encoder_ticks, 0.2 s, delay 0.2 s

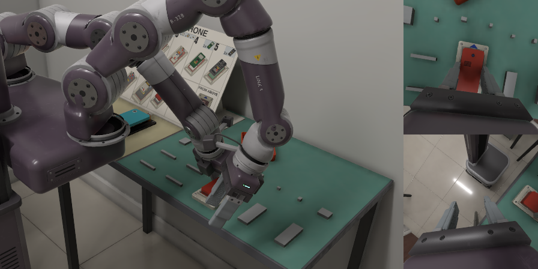R joints 62 41 3 117 -12 45 -9, 159 -438 112, -32 30 -90, 68 74 1, 60. L joints -70 73 1 60 -38 42 -82, 344 -311 37, 45 0 -89, 0 -100 0, 48. Torso joints 723. Base. Camera -434 -908 715, 66 57 -49, 68 -74 4
2748,2516,2078,3383,1917,2556,1945,60,1255,2884,2057,2734,1611,2529,1114,48,723,0,0,2048

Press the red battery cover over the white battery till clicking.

2749,2518,2076,3379,1918,2561,1943,60,1256,2895,2056,2724,1616,2531,1108,42,722,0,0,2048
